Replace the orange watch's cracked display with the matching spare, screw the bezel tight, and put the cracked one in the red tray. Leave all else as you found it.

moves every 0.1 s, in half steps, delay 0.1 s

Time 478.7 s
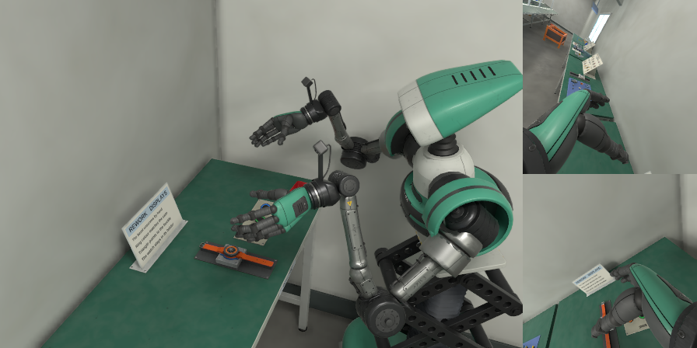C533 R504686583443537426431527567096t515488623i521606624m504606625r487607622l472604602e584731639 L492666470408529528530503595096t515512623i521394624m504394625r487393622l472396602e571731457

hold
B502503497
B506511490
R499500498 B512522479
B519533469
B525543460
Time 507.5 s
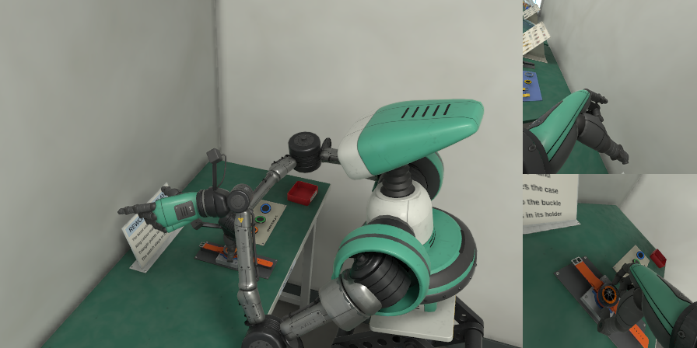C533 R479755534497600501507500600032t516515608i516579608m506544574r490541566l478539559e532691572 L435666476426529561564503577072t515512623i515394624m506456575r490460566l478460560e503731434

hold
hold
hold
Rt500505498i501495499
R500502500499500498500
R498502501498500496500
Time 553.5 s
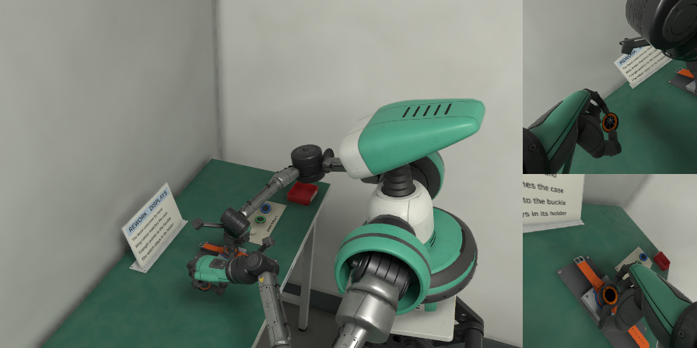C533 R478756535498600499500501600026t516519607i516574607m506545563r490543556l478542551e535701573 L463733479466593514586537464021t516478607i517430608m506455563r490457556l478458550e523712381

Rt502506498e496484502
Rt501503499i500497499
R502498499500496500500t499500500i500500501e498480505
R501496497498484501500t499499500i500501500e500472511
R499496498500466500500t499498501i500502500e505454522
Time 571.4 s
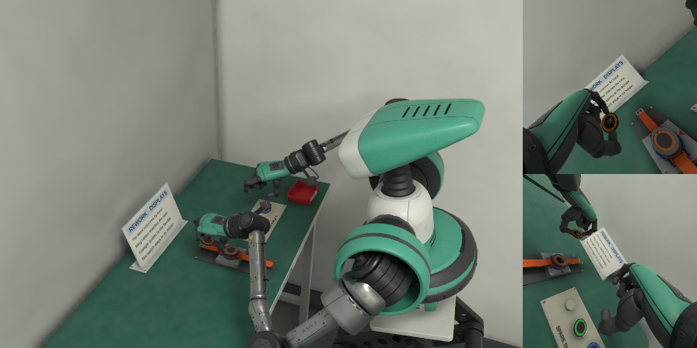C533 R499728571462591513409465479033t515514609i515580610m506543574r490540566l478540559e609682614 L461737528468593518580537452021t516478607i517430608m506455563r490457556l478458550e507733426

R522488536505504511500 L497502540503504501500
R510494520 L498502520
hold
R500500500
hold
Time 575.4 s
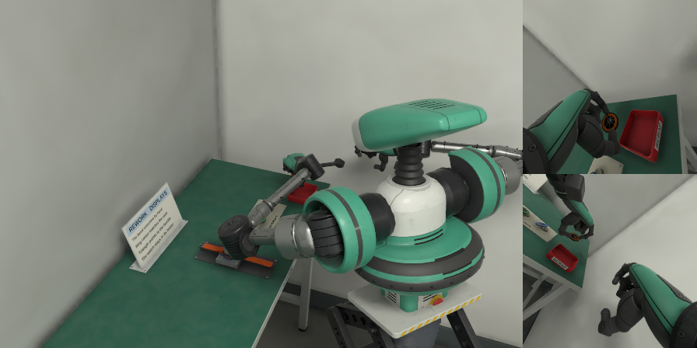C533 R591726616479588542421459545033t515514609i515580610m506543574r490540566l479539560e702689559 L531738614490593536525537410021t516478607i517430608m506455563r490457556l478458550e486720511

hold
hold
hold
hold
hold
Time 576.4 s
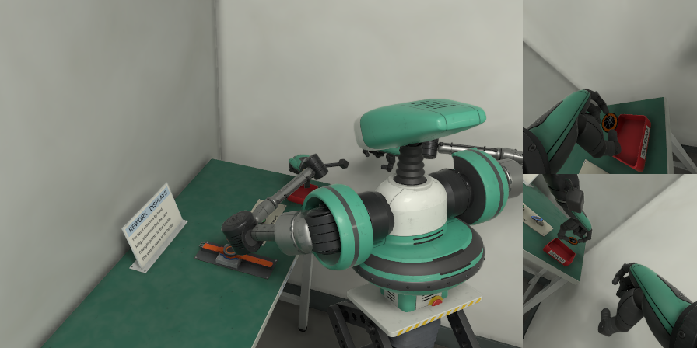C533 R595726616480588543422459548033t515514609i515580610m506543574r490540566l479539560e704689556 L535743618492594532522533408021t516478607i517430608m506455563r490457556l478458550e488721515

L498534516492500497500
L498524512495500498500
L499518507
L499510503498500501500
hold
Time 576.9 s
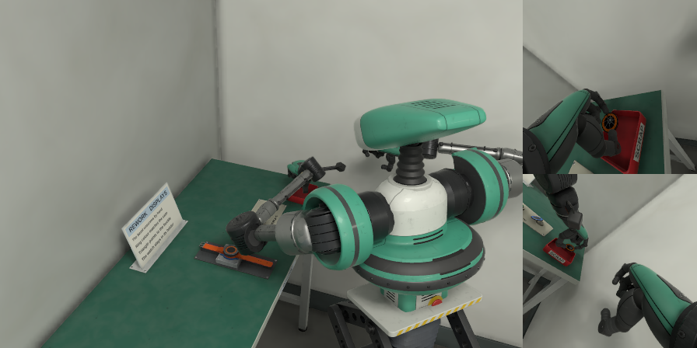C533 R595726616480588543422459548033t515514609i515580610m506543574r490540566l479539560e704689556 L534751621494596527522528407021t516478607i517430608m506455563r490457556l478458550e491723517

hold
L500498500
hold
hold
hold
L501498502
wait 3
L499500498
L499504498
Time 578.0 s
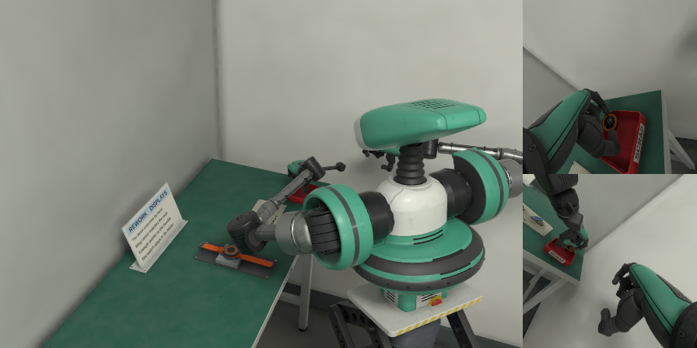C533 R595726616480588543422459548033t515514609i515580610m506543574r490540566l479539560e704689556 L534751622493596527522528406021t516478607i517430608m506455563r490457556l478458550e491723518

L502506499
L502506499t500497499
L502506499
L500508500
L500510500
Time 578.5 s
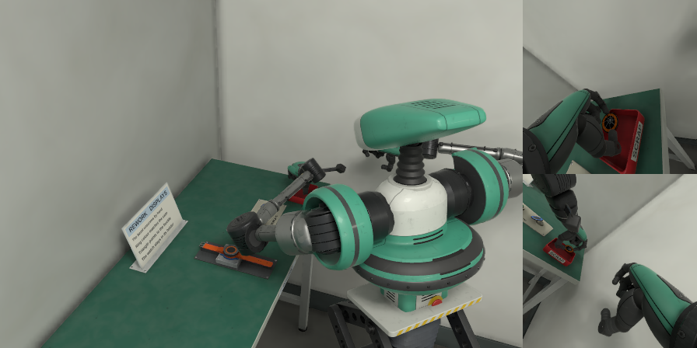C533 R595726616480588543422459548033t515514609i515580610m506543574r490540566l479539560e704689556 L535753621493596527522528406021t516479607i517430608m506455563r490457556l478458550e491723517

L500512500
L500512500
L500510500
L501510497e497498499
L501510497
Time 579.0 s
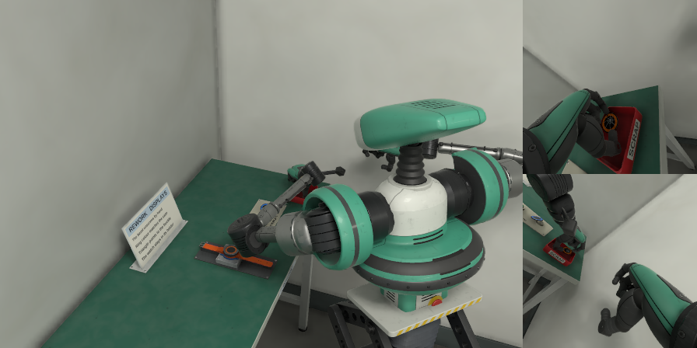C533 R595726616480588543422459548033t515514609i515580610m506543574r490540566l479539560e704689556 L535755622493596527522528406021t516479607i517430608m506455563r490457556l478458550e492724517

L500510500
L500510500
L500510500
L500510500
L500510500
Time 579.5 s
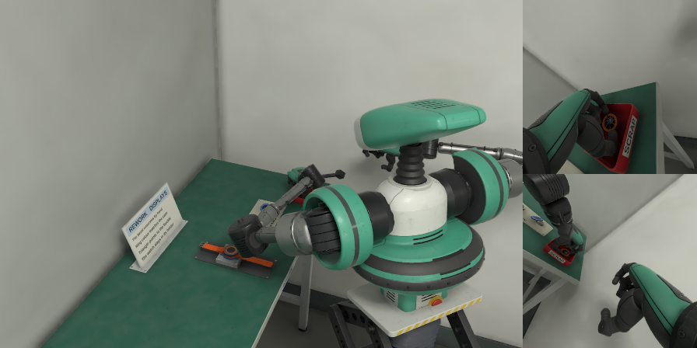C533 R595726616480588543422459548033t515514609i515580610m506543574r490540566l479539560e704689556 L535758621493596527522528406021t516479607i517430608m506455563r490457556l478458550e492725516

L500510500
L499512498
L499512498
L500498500
L500498500
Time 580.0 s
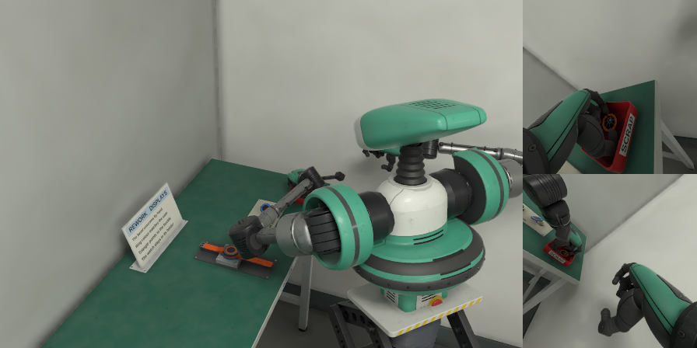C533 R595726616480588543422459548033t515514609i515580610m506543574r490540566l479539560e704689556 L535760621493596527522528406021t516478607i517430608m506455563r490457556l478458550e492725516

hold
hold
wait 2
Lt500498499i501504499
L500498500t500499500i500501500
L499496498t500501500i500499500
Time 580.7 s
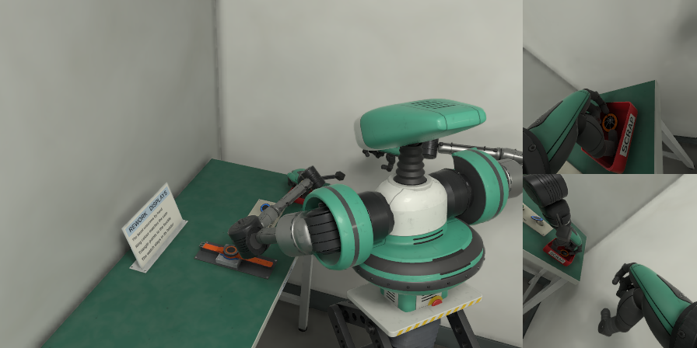C533 R595726616480588543422459548033t515514609i515580610m506543574r490540566l479539560e704689556 L535760621493596527522528406021t516479607i517430608m506455563r490457556l478458550e492725516

L500494500t500502500i500498500
L500492500t500503500i500497500
L500492500t500504500i499495500m500501505r500502503l500501501
L500494500t500502499i499496499m500502507r500502506l500502505
Lm500502508r500501504l500502504
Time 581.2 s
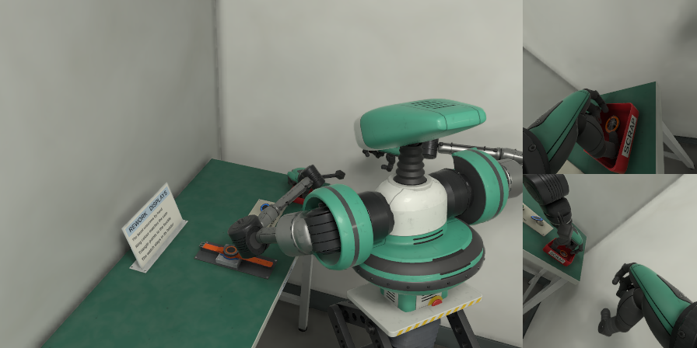C533 R595726616480588543422459548033t515514609i515580610m506543574r490540566l479539560e704689556 L534758621493596527522528406026t516482607i517426608m506456565r490459557l478459551e492725516

Lm500500506r500501507l501501506
Lm500499504
L500498500l501500504
L500488500r500500502l500500502
L499474498m500500501
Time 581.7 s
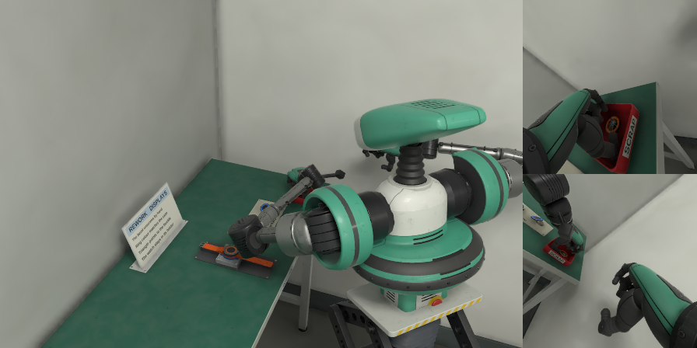C533 R595726616480588543422459548033t515514609i515580610m506543574r490540566l479539560e704689556 L535758621493596527522528406027t516483606i516424607m506456573r490460565l479461559e492725516

L499456498
L500440496502500499500
L502422490510500502500
L505410485519500505500e481478495
L504414479524500505500e478482490
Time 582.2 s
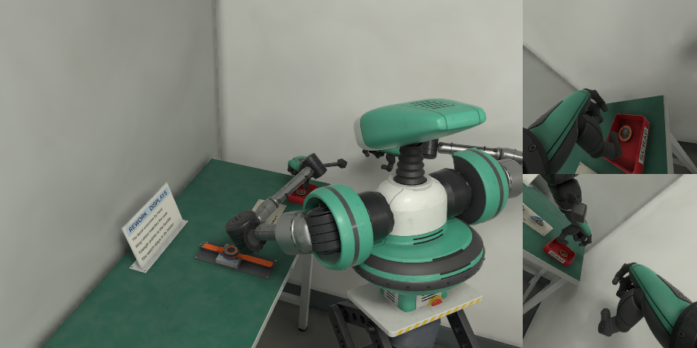C533 R595726616480588543422459548033t515514609i515580610m506543574r490540566l479539560e704689556 L535743620492595531522532408027t516483606i516424607m506456574r490460566l479461559e490722517

L504424479526500505500e481488486
L503442481521500504500
L504458488517500504500
L501478493
hold
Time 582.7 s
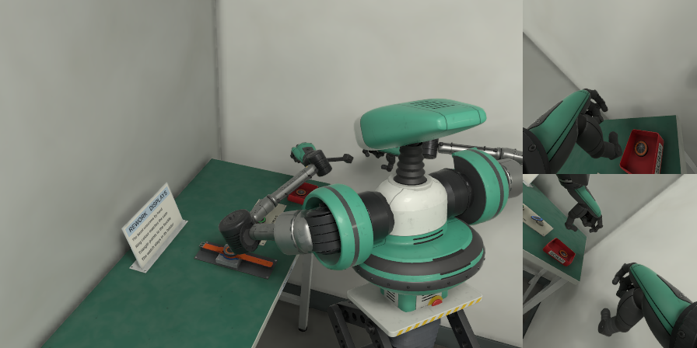C533 R595726616480588543422459548033t515514609i515580610m506543574r490540566l479539560e704689556 L536727616489587548520550416027t516482606i516424607m506456574r490460566l479461559e486719514

hold
hold
hold
hold
hold
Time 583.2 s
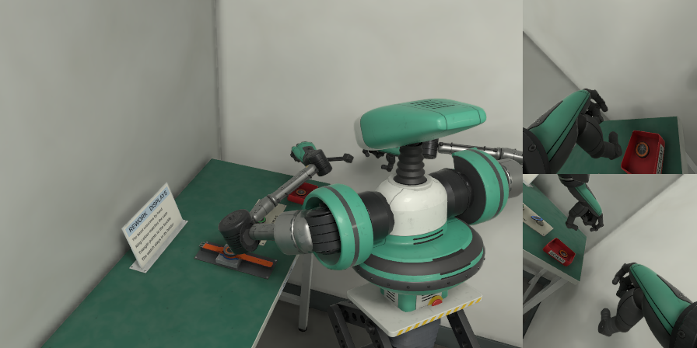C533 R595726616480588543422459548033t515514609i515580610m506543574r490540566l479539560e704689556 L536727616489587548520550416027t516482606i516424607m506456574r490460566l479461559e486719514

hold
hold
hold
hold
hold
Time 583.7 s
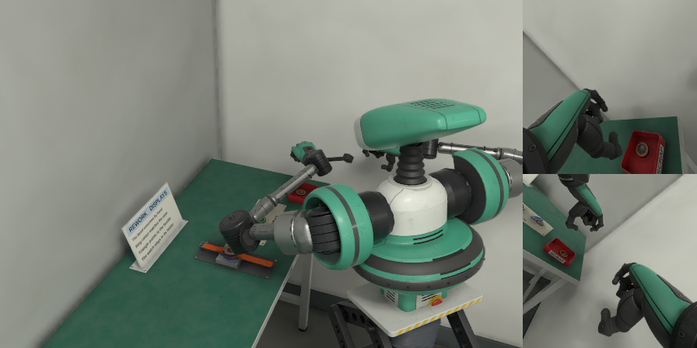C533 R595726616480588543422459548033t515514609i515580610m506543574r490540566l479539560e704689556 L536727616489587548520550416027t516482606i516424607m506456574r490460566l479461559e486719514

done
